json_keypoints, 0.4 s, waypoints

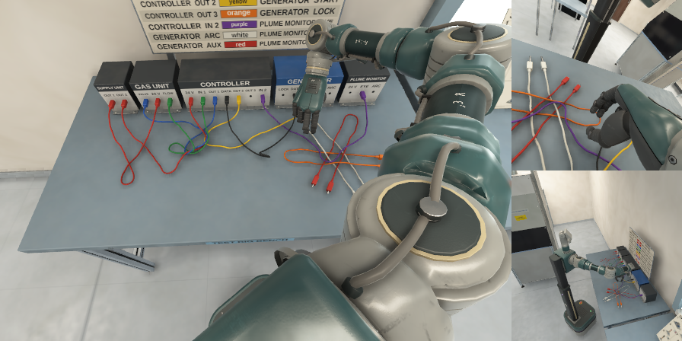R 369 -453 902, -14 -1 -99, -51 86 6, 24, tips 15 28 124, 24 66 125, 6 66 125, -10 40 66, -22 39 60. Base. Head -37 60. Camera 106 -47 1438, 39 -30 -87, -61 -79 0
{"arm": {"points": [385.2, -452.3, 1021.1, 379.8, -472.2, 900.9, 357.7, -434.7, 903.6], "thumb": [15.1, 27.5, 124.3], "index": [23.6, 65.9, 125.4], "middle": [6.2, 66.4, 125.1], "ring": [-10.3, 40.3, 66.0], "little": [-21.6, 39.3, 59.6]}, "base": [0.0, 0.0, 0.000], "head": [-0.653, 1.052]}

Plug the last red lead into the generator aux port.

{"arm": {"points": [348.5, -443.8, 1020.9, 333.6, -458.6, 900.7, 334.8, -414.9, 903.2], "thumb": [15.1, 27.6, 124.3], "index": [23.2, 66.6, 125.0], "middle": [6.4, 66.6, 125.2], "ring": [-10.4, 40.3, 66.2], "little": [-21.4, 39.3, 59.7]}, "base": [0.0, 0.1, 0.000], "head": [-0.652, 1.051]}
